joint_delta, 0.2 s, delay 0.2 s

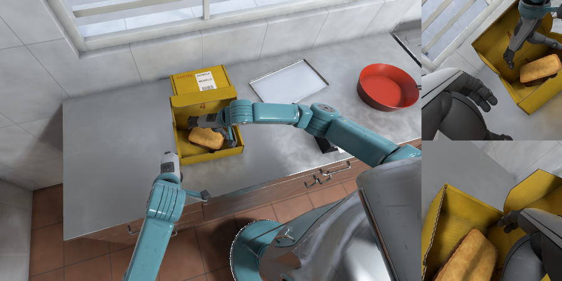R joints 74 6 -64 78 41 -76 26, 578 38 999, 5 -8 -100, 82 57 0, 96, tips 15 -28 114, 22 122 114, 4 122 115. L joints 63 58 -36 125 68 -84 31, 473 234 1111, 7 -6 -100, -92 38 -9, 50, tips 15 -15 125, 21 -79 125, 5 -79 126. Torso joints 331. Base. Camera 238 288 1777, 35 -27 -89, -59 -81 1

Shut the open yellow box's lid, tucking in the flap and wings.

R459599525737527432593500t501510506i500490507m500490507 L554386491366534574322501t500500500i500500500
